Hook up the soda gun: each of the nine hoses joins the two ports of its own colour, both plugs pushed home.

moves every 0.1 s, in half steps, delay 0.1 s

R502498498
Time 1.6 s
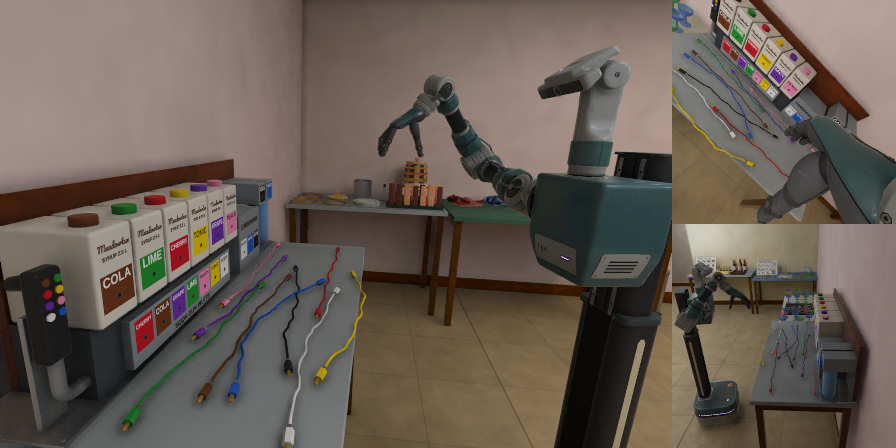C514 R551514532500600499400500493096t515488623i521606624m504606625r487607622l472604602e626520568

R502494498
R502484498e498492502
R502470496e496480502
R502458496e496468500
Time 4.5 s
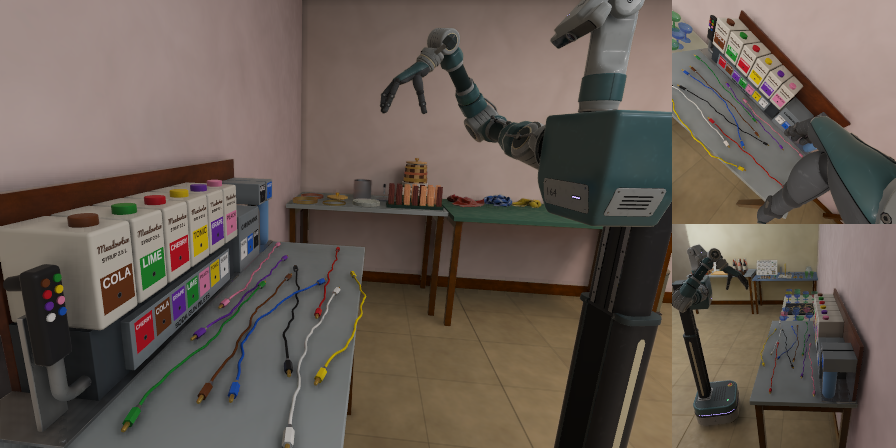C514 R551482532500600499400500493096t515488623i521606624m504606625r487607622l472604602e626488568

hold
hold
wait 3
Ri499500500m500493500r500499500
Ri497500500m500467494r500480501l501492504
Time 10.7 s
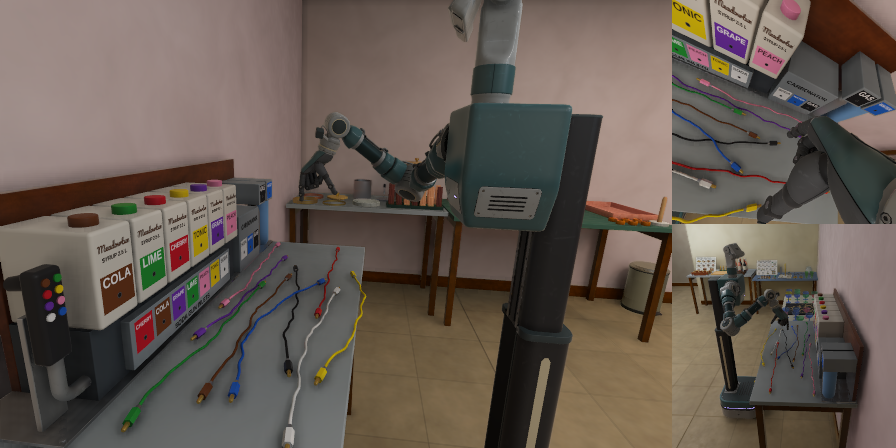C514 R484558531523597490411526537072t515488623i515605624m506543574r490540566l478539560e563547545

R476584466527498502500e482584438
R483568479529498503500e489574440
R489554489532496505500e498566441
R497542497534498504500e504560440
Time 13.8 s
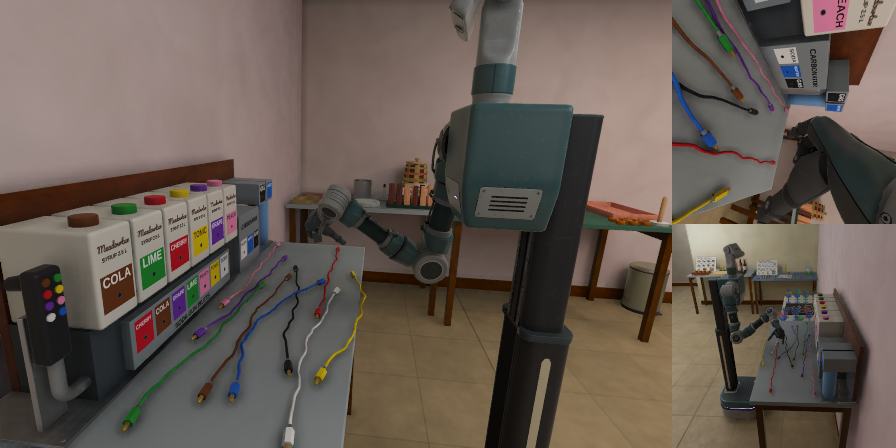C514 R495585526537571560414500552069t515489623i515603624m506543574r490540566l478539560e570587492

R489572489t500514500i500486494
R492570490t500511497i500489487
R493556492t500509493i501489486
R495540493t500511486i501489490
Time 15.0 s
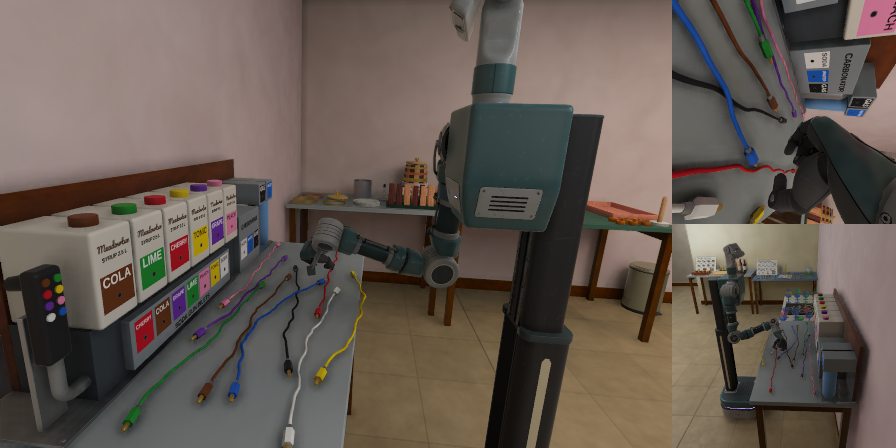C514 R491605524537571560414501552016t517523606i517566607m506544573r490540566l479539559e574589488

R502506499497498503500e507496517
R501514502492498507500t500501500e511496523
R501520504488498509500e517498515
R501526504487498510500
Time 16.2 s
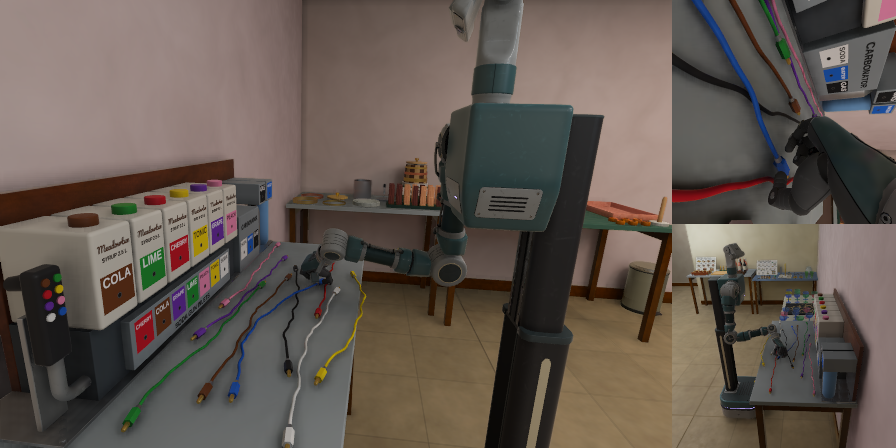C514 R490619525528582549413500549016t517525606i517569607m506543574r490540566l479539560e580588491

R494502502
R500504500
hold
R501500497
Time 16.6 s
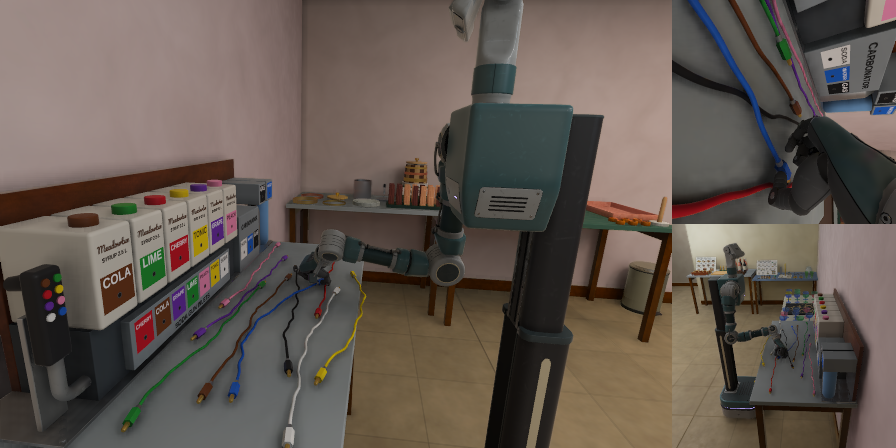C514 R489620526528582549413500549016t517525606i517569607m506543574r490540566l479539560e580588491

hold
R501500497
Rt500503500i500497500
Rt500505500i500495500
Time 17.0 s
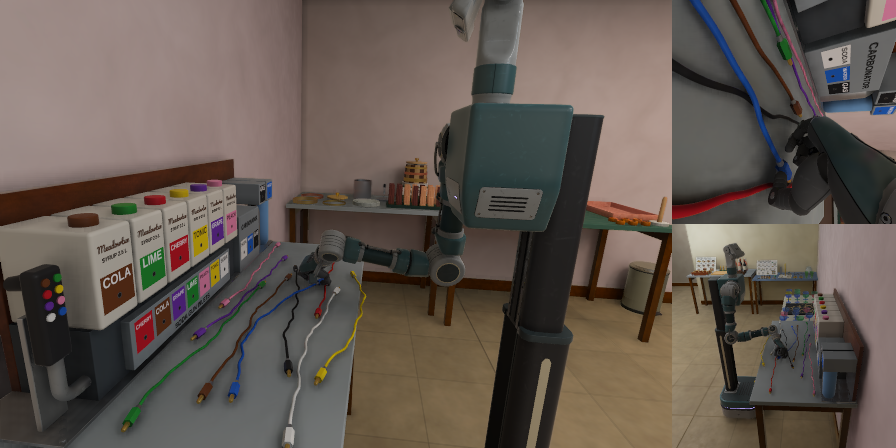C514 R489620526528582549413500549016t517525606i517569607m506543574r490540566l479539560e580588491

hold
R501500497i500495500
Ri501495500
Rt501502500i501495500
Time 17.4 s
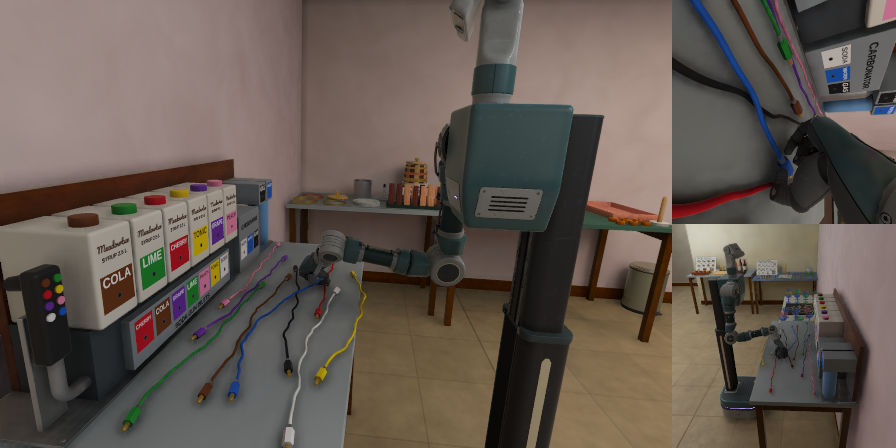C514 R489620526528582549413500549009t517530606i518563608m506543574r490540566l479539560e580588491

Rt501503500i501495500
Rt500501500i500495500
Rt500503498i500496498m500500499r500500499l500500499
Rt501510495i502491494m500500497r500500497l500500498
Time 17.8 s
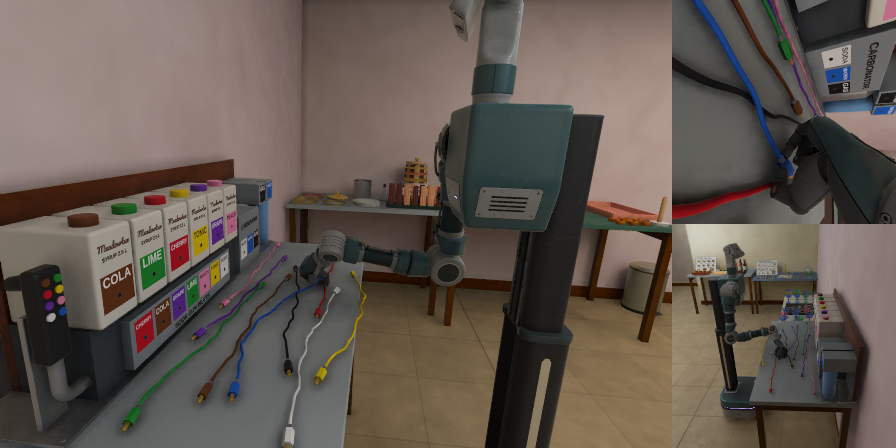C514 R489620526528582549413499549006t517531607i518559608m506543574r490540566l479539560e580588491

Rt502517491i503486490l500500497
Rt501512494i502489493m500500497r500500497
Rt500507496i500493496m500500497r500500497l501501497
Rm500500497r500500497
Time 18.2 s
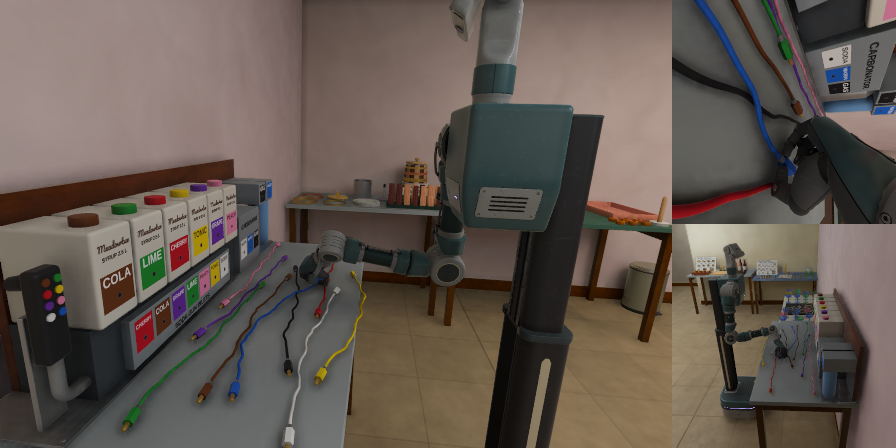C514 R489620526528582549413500549004t518532606i519559607m506543571r490540563l479539557e580588491

Rm500500497r500500497l501501498
Rm500500497r500500497l500500498
hold
R502496499m500500497r500501497l500500498
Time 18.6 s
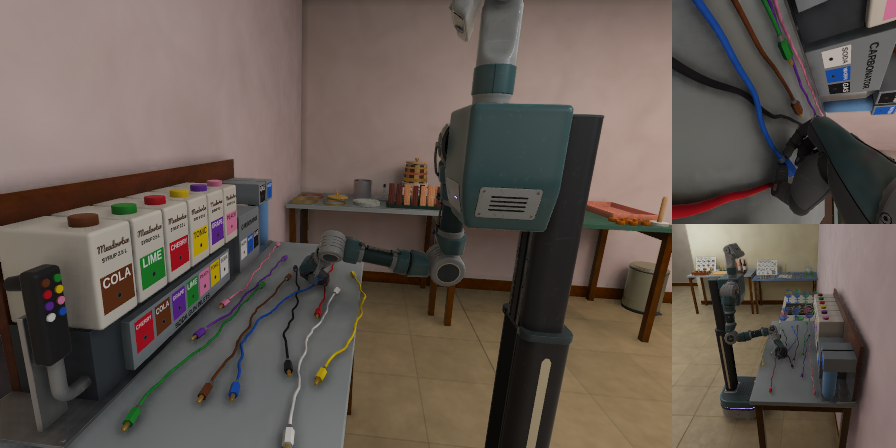C514 R489620526528582549413499549004t518533606i518560607m506543566r490540559l479540553e580588491

R502484499
R502468499
R499450503500496500500m500501498r499501499l500501499
R495434510501490497500
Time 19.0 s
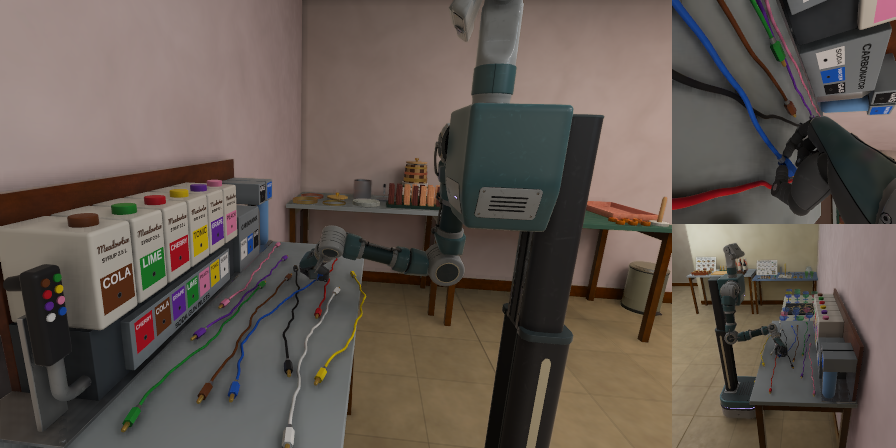C514 R489614526527583550412499548004t518533606i518560607m506544564r490541557l479541552e579588492

R488426524504482494500
R482424537505472491500m500501500r500502499l500501499e483480565
R480424542505468490500
R481424544505466490500
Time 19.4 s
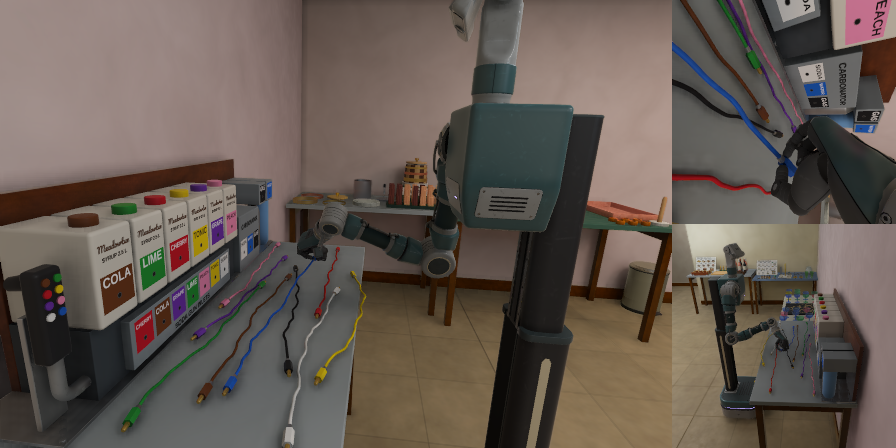C514 R485598534522579557405504531005t518533606i518560607m506545563r490543556l478542551e575584504

R480426542505466490500t501508495i502490495
R480426542505466490500t501511494i503488494
R480428542505468490500t501513492i503486492
R481428544505468490500t501514492i502485491
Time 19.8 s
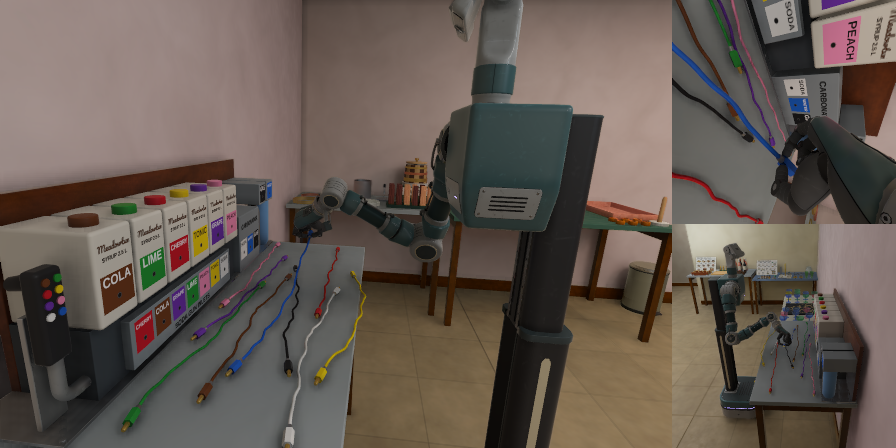C514 R479580545511575565401512503004t518533606i519559607m506545563r490543556l478542551e571577518

R481426544505466490500t501516490i501483489
R481426544505466491500t502517490i504483489
R482426542505466491500i503483489
R482426542505466490500
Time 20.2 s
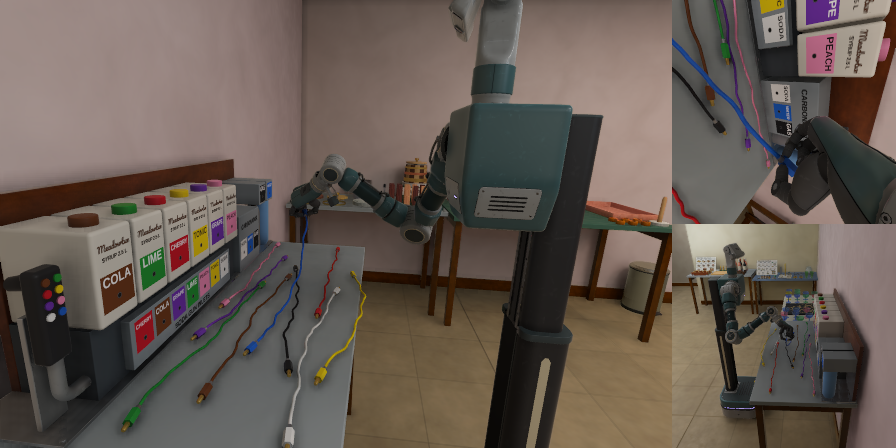C514 R474564556500572569404520479004t518533606i518559607m506545563r490543556l478542551e566566531

R481426544505468490500
R481428544505468490500
R484438536503472492500
R489450528502478495500
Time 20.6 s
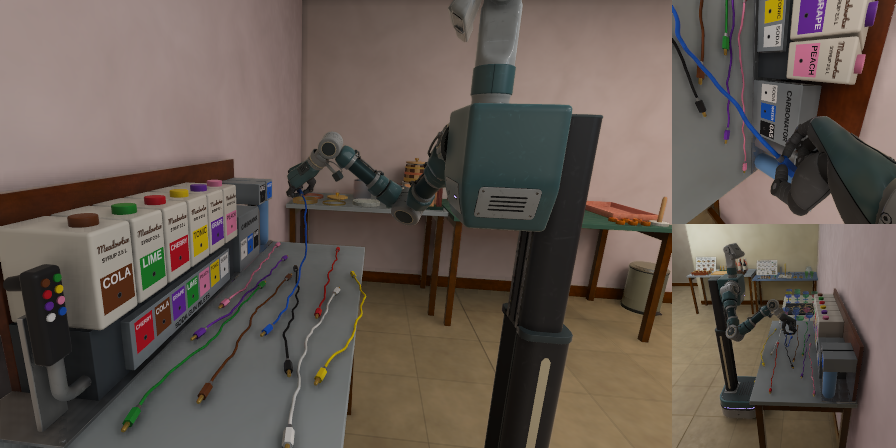C514 R470551564490570570412527461004t519533606i519559607m506545563r490543556l478542551e561554541

R492464518503484497500
R496474512503488497500
hold
hold
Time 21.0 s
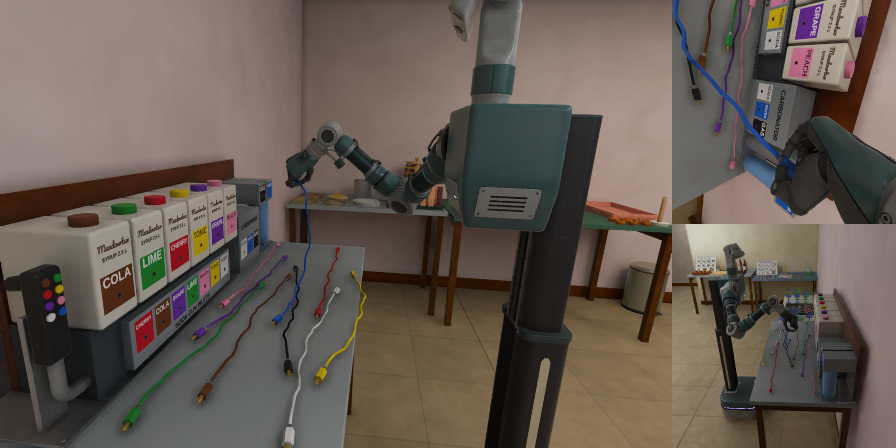C514 R469545568485570570417530453004t519533606i519559607m506545563r490543556l478542551e560549544

R501498497
R501498497
hold
B500499500
B500494500
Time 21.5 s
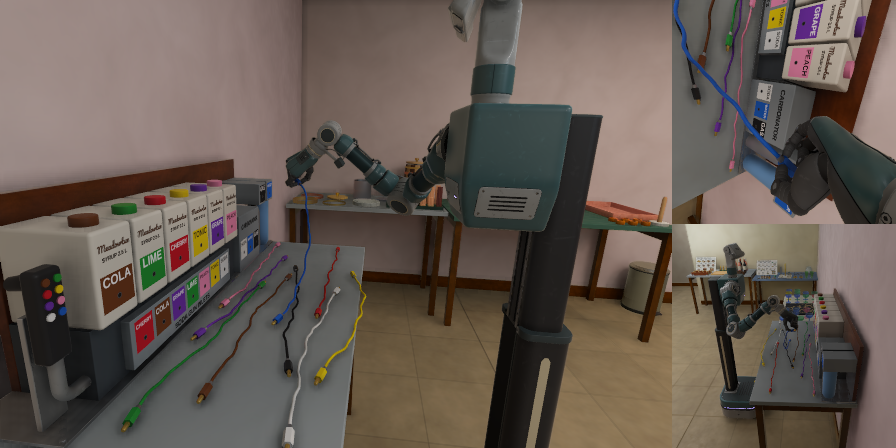C514 R469545568486569570417530453004t519533606i519559607m506545563r490543556l478542551e560549544

B500486500
B500478501
Rt500517489 B500471501
B500465500
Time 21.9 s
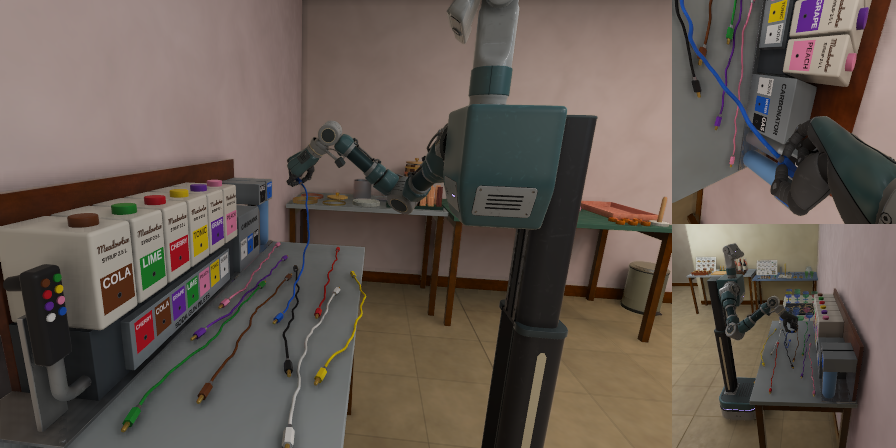C514 R470546578485569570417530453004t518533606i519559607m506545563r490543556l478542551e561549552

B500461500
B500458501
B500456501
B500456501
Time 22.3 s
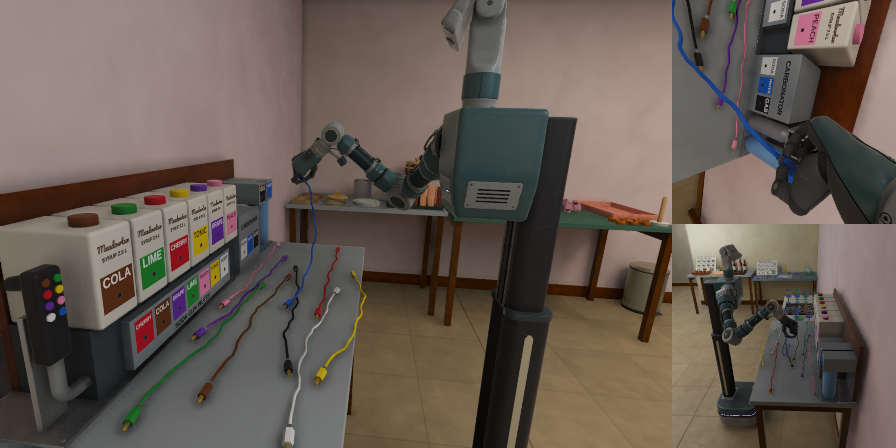C514 R472546594485569570417530453004t518534606i519559607m506545563r490543556l478542551e563549570

B500457501
B500460501
B500464500
B500469500
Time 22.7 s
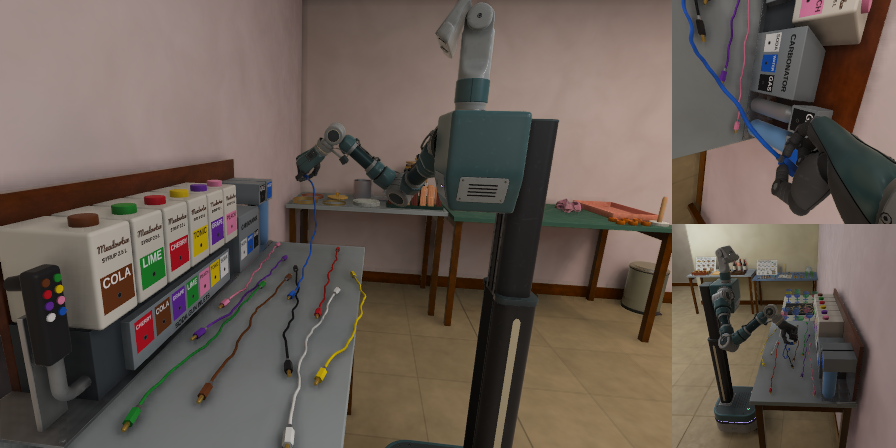C514 R474546613485570570417530453004t518534606i519559607m506545563r490543556l478542551e565549588

B500476500
B500483501
B500491500
hold
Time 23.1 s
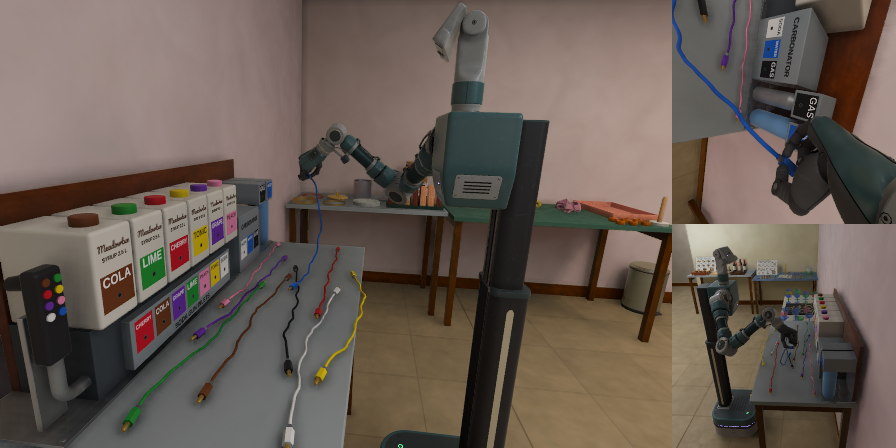C514 R474546620485570570417530453004t518534606i519559607m506545563r490543556l478542551e566549596

hold
hold
hold
hold
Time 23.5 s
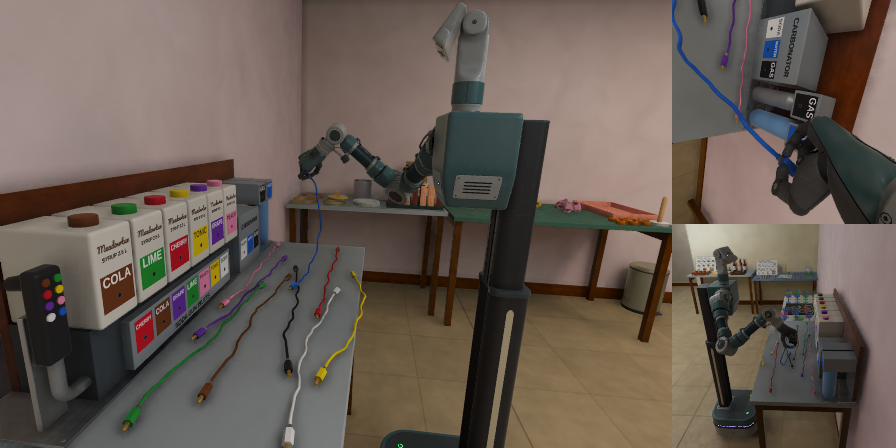C514 R474545619485569570417530453004t518534606i519559607m506545563r490543556l478542551e566549596

hold
hold
hold
hold
R496502500501492497500
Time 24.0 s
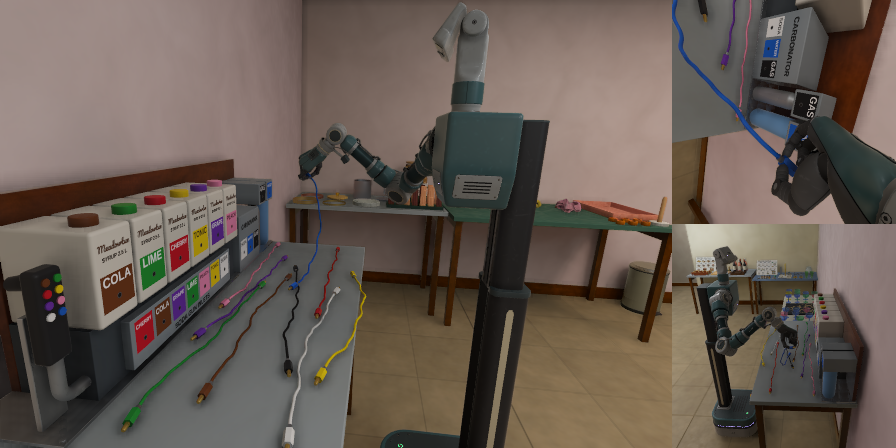C514 R475546619485569570417530453004t518534606i519559607m506545563r490543556l478542551e566549596

R489506500502484495500
R483510500503476492500
R477514500505470492500
R475514501505466492500
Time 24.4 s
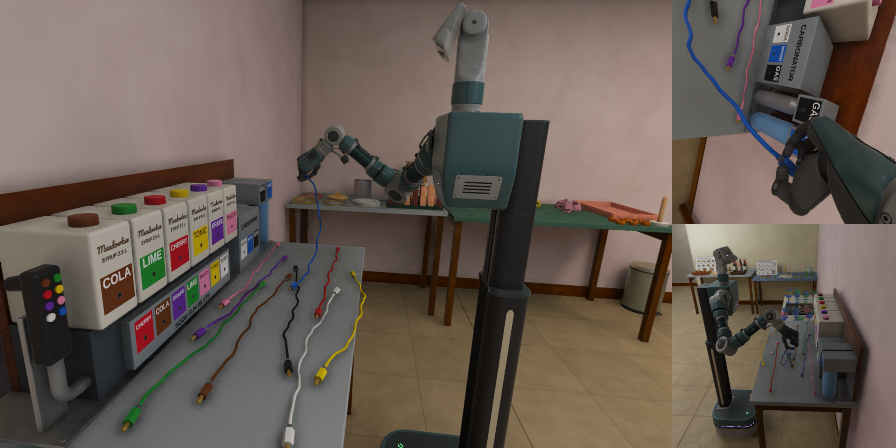C514 R470548620477569569428536441004t518534606i519559607m506545563r490543556l478542551e564547597

R475514501505466490500
R475514503505466490500
R475514503505466490500
R477514502505468490500
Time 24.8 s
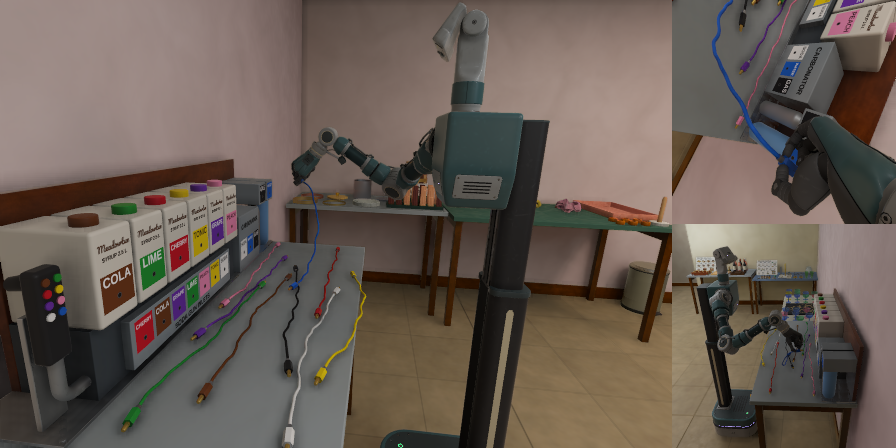C514 R465551621467568565446542427004t518534606i519559607m506545563r490543556l478542551e560544597

R477514500505468490500
R475514501505466492500
R472516505505466492500
R466524511505468490500
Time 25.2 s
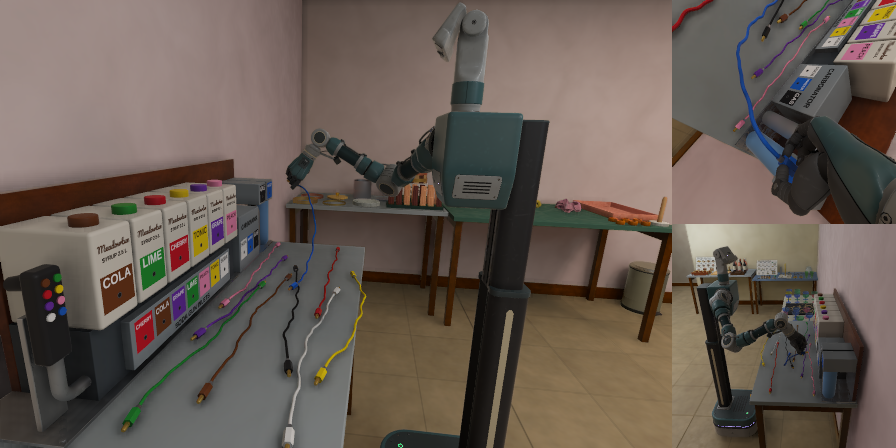C514 R457556622455569557471549418004t518534606i519559607m506545563r490543556l478542551e554541596

R458532518505472492500t500513492i502486492m500500499
R456538524504482494500t500508494i502490495m500500498r500501499
R459536527503490497500t500508495m500500499
R469526520502494499500t502509494i498489494
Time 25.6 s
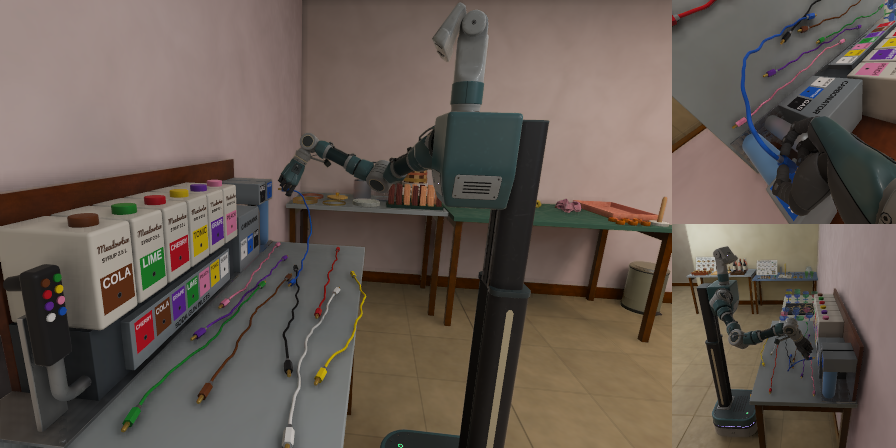C514 R448563627451570552486552416003t516534606i522559608m506545562r490544555l478542550e542537593

R481518512500496500500t502511493i500486492m500500501
R493508505i501487492
Rt501506496i500491495
Rt501505497i498492496
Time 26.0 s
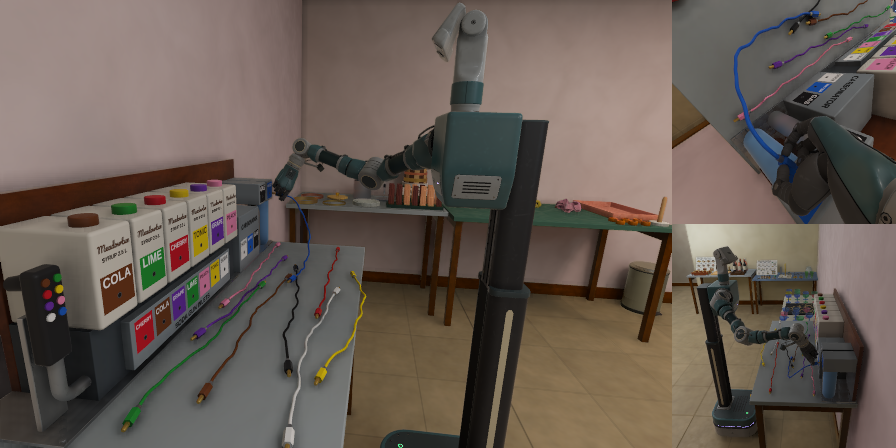C514 R444567630450570551488552416003t516534605i523559608m506545562r490544555l478542550e539535591

R503496497502500499500
Rr500500501
hold
hold
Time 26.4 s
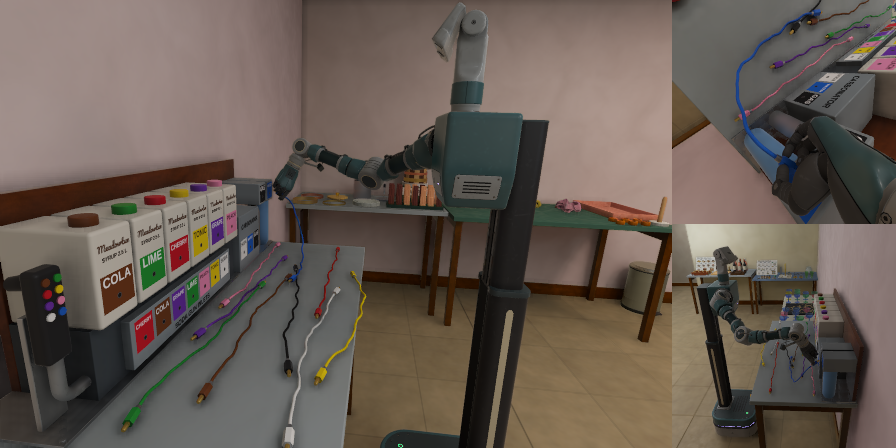C514 R444566630450570551488553416004t517534606i518560608m506545562r490544556l478542550e539535591

hold
R499500498501502502500
R496504501499504503500
R494506502499504503500
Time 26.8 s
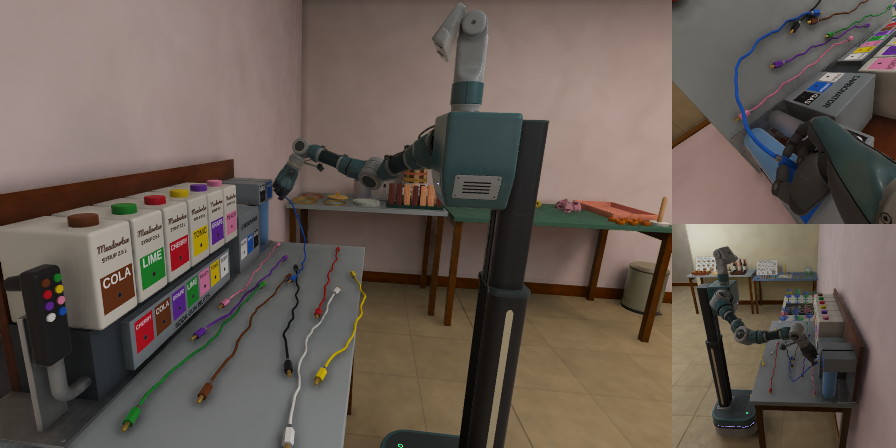C514 R444567630450570551487553416004t518534606i518560608m506545562r490544556l478542550e538535591

R494504502499504503500
R496504501501504502500
R494502500501504502500
R493500498
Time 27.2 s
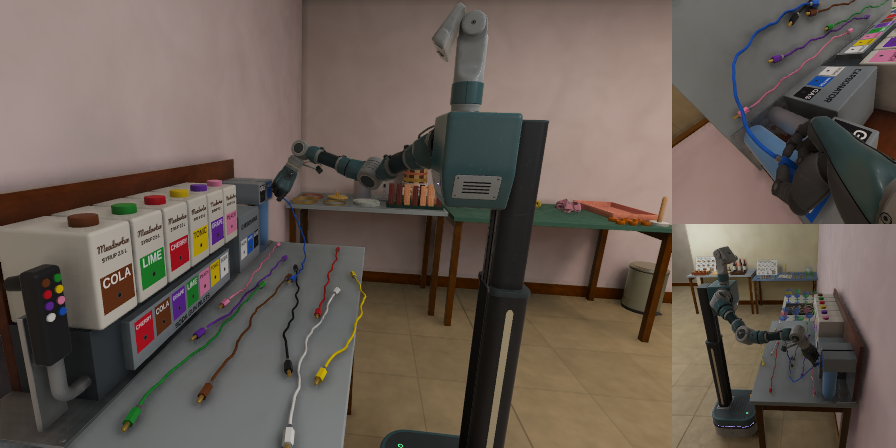C514 R442568631451569553484552416004t518534606i518560608m506545562r490544556l478542550e537535590

R492498497
R494496496501498502500
R498492494501496504500
R502490493500496506500
